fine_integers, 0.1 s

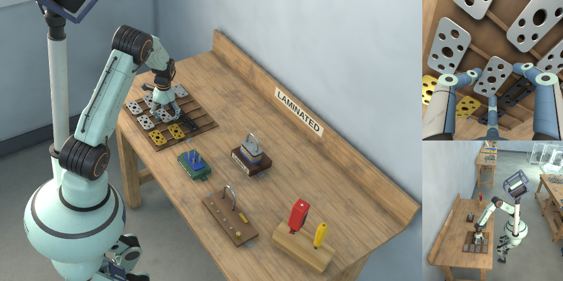R 322 388 17, 0 0 -100, 94 33 0, 68, tips 0 -30 147, 42 24 147, -41 24 147. Base. Camera -16 -995 1317, 26 65 -71, 94 -33 5
32171,38802,1726,-18149,-25588,8,6766,0,-2956,14707,4193,2363,14691,-4129,2411,14696,0,0,0

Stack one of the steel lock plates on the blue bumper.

32487,36799,3632,-18232,-25584,-6,5258,0,-2179,14468,3709,1769,14654,-3674,1914,14619,-21,-15,-1
